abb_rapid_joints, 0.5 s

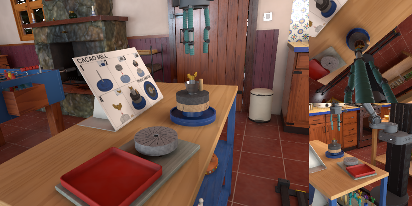R joints 50 -31 26 73 -31 99 -50, 529 -242 264, -2 0 -100, 2 -100 0, 60. Torso joints 717. Camera 320 511 334, 43 -85 -32, -90 -43 -7
MoveAbsJ [49.6,-31.3,25.6,72.6,-30.8,99.4,-49.6], vmax, fine, tool0;
g_MoveTo 60.1;
Set_torso [717.1];

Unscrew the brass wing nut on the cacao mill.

MoveAbsJ [51.4,-32.2,31.8,76.8,-24.9,85.2,-45.6], vmax, fine, tool0;
g_MoveTo 60.2;
